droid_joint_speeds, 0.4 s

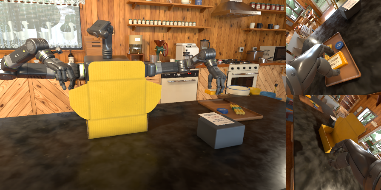R joints 123 78 -82 122 112 -66 -1, 411 -227 154, 11 13 -98, 63 76 17, 21, tips 15 29 125, 24 64 125, 6 65 125, -10 40 66, -21 39 59. L joints 97 96 -66 100 90 -74 6, 431 542 89, 0 0 -100, -100 -4 0, 52, tips 15 -11 125, 24 -78 125, 6 -78 126, -10 -41 57, -22 -41 52. Torso joints 177. Base. Camera 1322 -163 353, -92 29 -27, 30 95 1

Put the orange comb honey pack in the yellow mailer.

[0.00, 0.00, 0.00, 0.00, 0.00, 0.00, 0.00, 0.79, 0.000, 0.000, 0.000, 0.000, 0.000, 0.000, 0.000, 0.000, 0.000, 0.000, 0.000, 0.000, 0.000, 0.000, 0.000, -0.03, -0.31, 0.11, 0.19, 0.22, -0.06, -0.21, 0.62, 0.000, 0.000, 0.000, 0.000, 0.000, 0.000, 0.000, 0.000, 0.000, -0.002, -0.003, -0.003, -0.001, -0.002, -0.002, 0.000, 0.000, 0.000, 0.000]
